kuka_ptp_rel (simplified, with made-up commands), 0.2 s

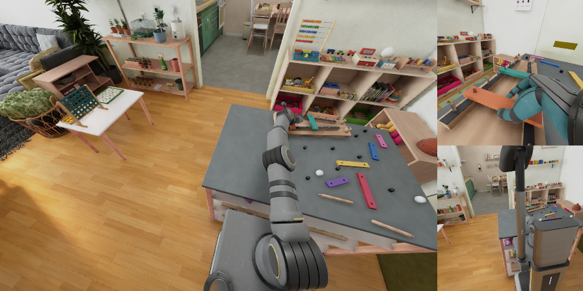R joints -17 79 -51 38 8 35 111, 765 -79 58, 64 6 -77, 13 -99 3, 15, tips 13 19 104, 13 55 105, 6 38 54. Torso joints 515. Base. Head 15 52. Camera 13 179 660, 59 16 -79, 26 -97 0

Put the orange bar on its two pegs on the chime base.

GRIP(0.4)
SET_thumb({thumb_x -0.8, thumb_y -3.9, thumb_z 1.2})
SET_index({index_x -0.7, index_y 2.6, index_z 0.5})
